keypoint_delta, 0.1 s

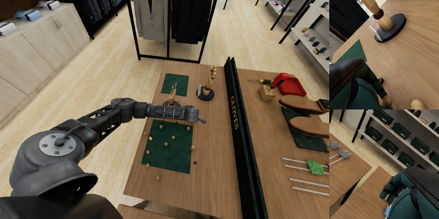R 484 398 -280, 0 100 1, 100 1 -6, 56, tips 15 11 124, 24 82 125, 6 82 125, -10 41 66. L 165 748 442, -11 99 4, -26 1 -97, 4, tips 15 -35 124, 15 -62 125, 7 -45 64, -10 -42 56. Base. Head 53 56. Camera 1521, 0 83 56, 100 0 0

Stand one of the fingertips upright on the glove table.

R500500500496500500505500500t500500500r500500500 L479499507541502493538502484t502488496i502510497m500500500r500500500
